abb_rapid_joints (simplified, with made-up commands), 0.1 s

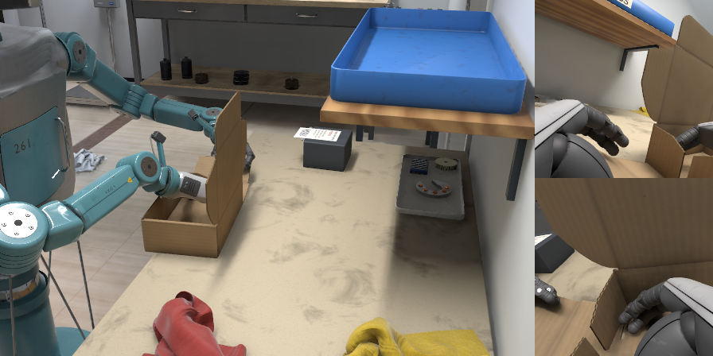R joints 66 20 -77 102 32 -47 109, 500 115 30, -13 80 -59, 98 1 -20, 70, tips 15 4 124, 21 90 125, 5 88 124. L joints 15 51 -13 96 130 -42 -25, 502 237 42, 2 -90 -44, -94 14 -32, 71, tips 15 -3 124, 21 -90 126, 4 -90 125. Torso joints 228. Base. Camera 929 -967 621, -23 87 -43, 97 25 -1
T_ROB_R: MoveAbsJ [66.1,19.8,-77.3,101.7,31.9,-47.2,108.8], v10, fine, tool0;
T_ROB_R: g_MoveTo 70.3;
T_ROB_R: Set_thumb [14.7,3.8,124.4];
T_ROB_R: Set_index [21.4,89.9,125.2];
T_ROB_R: Set_middle [5.4,88.2,124.4];
T_ROB_L: MoveAbsJ [15.1,51.0,-12.9,95.7,129.6,-41.8,-25.2], v10, fine, tool0;
T_ROB_L: g_MoveTo 71.3;
T_ROB_L: Set_thumb [14.8,-3.5,124.3];
T_ROB_L: Set_index [20.7,-89.6,125.7];
T_ROB_L: Set_middle [4.2,-90.0,125.0];
Set_torso [228.4];
Set_base [0.0,0.0,0.0];

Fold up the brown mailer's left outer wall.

T_ROB_R: MoveAbsJ [66.2,19.7,-77.6,101.3,32.7,-47.3,108.5], v40, fine, tool0;
T_ROB_R: g_MoveTo 71.9;
T_ROB_R: Set_thumb [15.5,4.7,124.1];
T_ROB_R: Set_index [21.4,90.1,125.9];
T_ROB_R: Set_middle [3.4,92.0,125.6];
T_ROB_L: MoveAbsJ [28.7,48.8,-23.4,88.9,125.5,-44.7,-15.2], v600, fine, tool0;
T_ROB_L: g_MoveTo 70.9;
T_ROB_L: Set_thumb [15.1,-3.5,124.3];
T_ROB_L: Set_index [20.7,-89.5,125.7];
T_ROB_L: Set_middle [4.2,-89.4,125.0];
